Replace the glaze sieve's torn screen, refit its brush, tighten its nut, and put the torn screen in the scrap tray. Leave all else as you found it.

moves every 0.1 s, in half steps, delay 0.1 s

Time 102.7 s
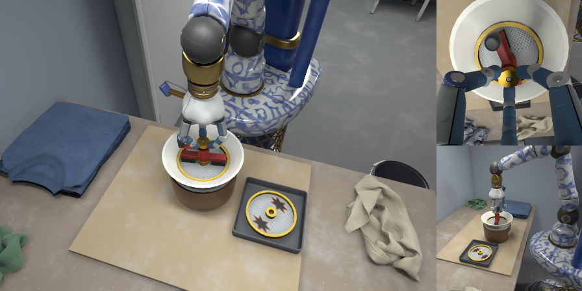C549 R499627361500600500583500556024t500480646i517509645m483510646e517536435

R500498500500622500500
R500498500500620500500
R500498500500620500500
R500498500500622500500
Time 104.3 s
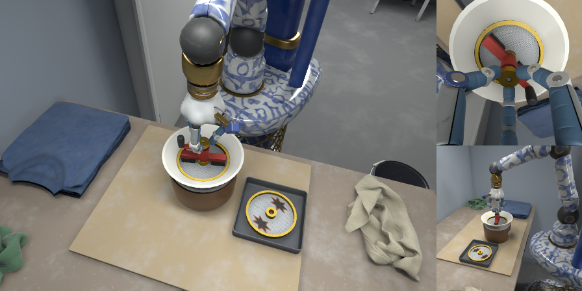C549 R499627361500600500400500492023t500480646i516509645m483510645e522536433

R499498502499622502500
R497498500500622500500
R497498500500622500500
R499498502500620500500
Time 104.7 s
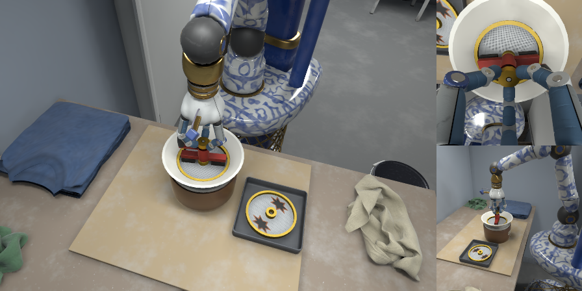C549 R499627361500600500432500573023t500480646i516509645m483510645e523536433

R499498502499622502500
R499498502500612500500
R499498502500572500500
R499498502500528500500
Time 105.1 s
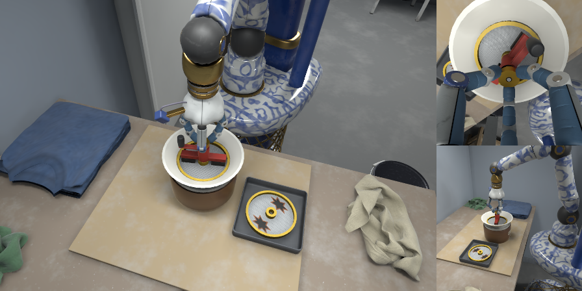C549 R499627361500600500511500599023t500480646i516509645m483509645e525536432

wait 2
Rt500512495i488493494m513491493
R499496502t500504498i496498498m504497498
R499494502t500499500i501500500m499500500
R500494500500496500500t500499500i501501500m499501500
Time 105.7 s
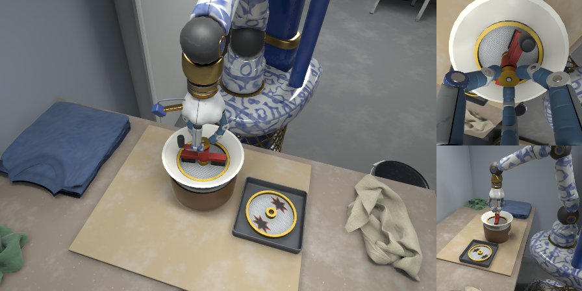C549 R499627361500600500524500597024t500479646i517509645m482510646e525536433

R500492500500490500500t500499500i502501500m499501500
R500494500500478500500t500499500
R500496500500454500500
R500500500500430500500
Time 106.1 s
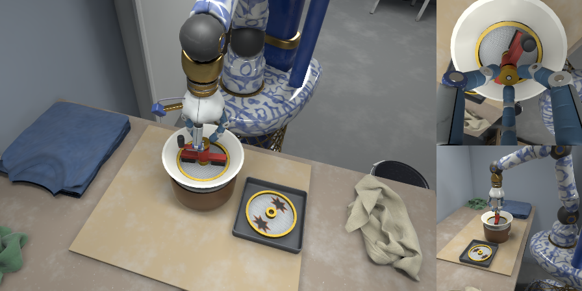C549 R499626361500600500516500599028t500477646i518510645m480511646e525536433

R499500502500406500500
R499500502500388500500
R500500500500380500500t500499500i501501500m499501500
R501500498500380500500i502501501
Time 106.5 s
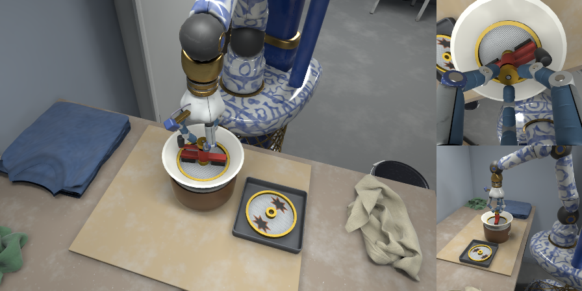C549 R499626361500600500453500588029t500477646i519511645m480511646e524536433

R498500499500378500500t500499500m498501500
R500498500500378500500t500499500i502501501
R501498498500380500500m499501500
R501500498500380500500t500499500i501501500
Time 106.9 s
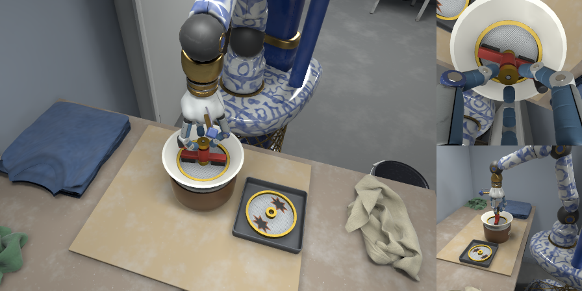C549 R499626360500600500402500519032t500476646i521512646m479512646e522536434

R500500500500378500500i501501500
R500500500500378500500
R502500501500380500500
R502500501500380500500
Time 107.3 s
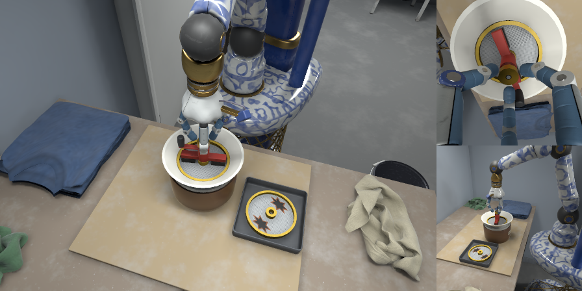C549 R499626360500600499424500436034t500475646i522512646m479513646e521536434

R502500501500378500500
R500500500500378500500
R499500502502378501500
R499498502502380501500e501500498
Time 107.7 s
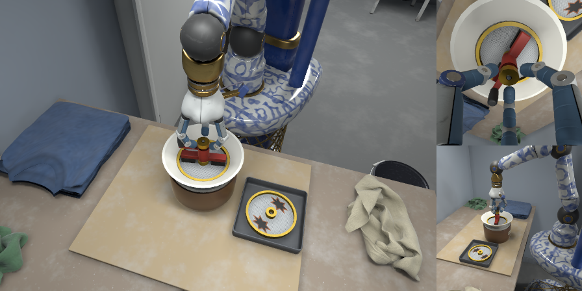C549 R499626361500600499491499400034t500475646i522513646m479513646e520536435

R502498501500378500500
R502500501500380500500
R499500502500380500500
R500500500500380500500
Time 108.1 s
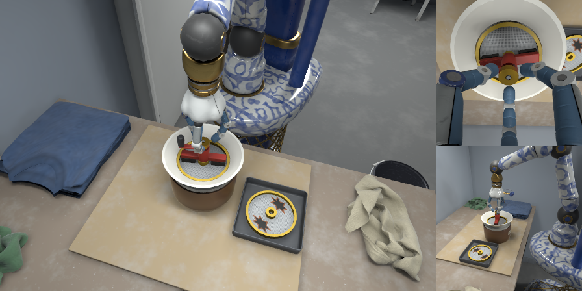C549 R499626361500600500572500430034t500475646i522513646m479513646e520536435

R500500500500378500500
R499500502502380501500
R499500502502380501500
R500500500500378500500
